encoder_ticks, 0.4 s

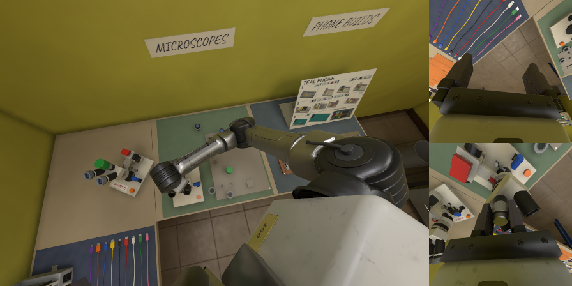R joints 38 17 -70 112 40 -108 162, 364 -10 993, 4 -3 -100, -99 -11 -3, 29. L joints 62 85 -74 136 80 -83 51, 325 375 1143, 0 0 -100, 0 -100 0, 94. Torso joints 521. Base. Head -50 69. Camera 196 -43 1645, 23 -28 -93, -77 -64 0
2477,2237,1257,3320,2508,823,3887,29,2751,3020,1209,3594,2957,1101,2625,94,521,0,0,2048,1479,2830

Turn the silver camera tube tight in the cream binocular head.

2476,2236,1258,3319,2507,822,3894,41,2750,3020,1208,3594,2957,1101,2625,94,522,0,0,2048,1480,2830
